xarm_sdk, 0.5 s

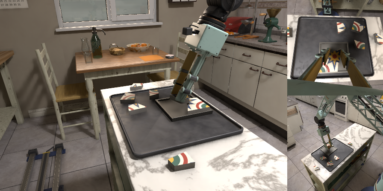R 758 81 74, -40 6 -92, 15 99 0, 48. Camera 435 -531 365, 27 88 -40, 95 -31 -4
arm.set_servo_cartesian([757.8, 81.3, 73.7, -179.9, -23.6, 171.4])
arm.set_gripper_position(230)

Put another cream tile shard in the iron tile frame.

arm.set_servo_cartesian([757.9, 81.2, 64.0, -179.9, -23.6, 171.4])
arm.set_gripper_position(202)
